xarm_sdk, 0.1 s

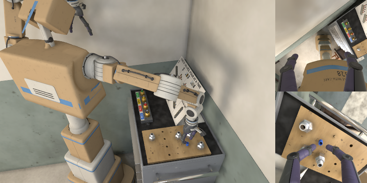R 125 -671 67, 0 0 -100, -87 50 0, 26, tips 0 -22 146, 0 21 146. L 295 60 535, 0 0 -100, 0 -100 0, 126, tips 0 75 146, 0 -74 147. Base. Camera -552 -729 941, 69 36 -63, 42 -91 -6
right.set_servo_cartesian([125.0, -670.7, 66.6, 179.9, 0.2, -120.1])
right.set_gripper_position(177)
right.move_thumb(0.0, -21.9, 145.8)
right.move_index(0.0, 21.0, 146.3)
left.set_servo_cartesian([295.2, 60.3, 534.8, -179.9, 0.1, 0.0])
left.set_gripper_position(850)
left.move_thumb(0.0, 74.6, 146.0)
left.move_index(0.0, -74.1, 146.5)
base.move(0.0, 0.0, 0.0)

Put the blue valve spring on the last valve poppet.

right.set_servo_cartesian([126.5, -670.1, 65.7, 179.9, 0.2, -120.1])
right.move_thumb(0.0, -21.8, 145.8)
right.move_index(0.0, 21.5, 146.2)
left.set_servo_cartesian([295.6, 60.2, 534.6, -180.0, 0.0, 0.0])
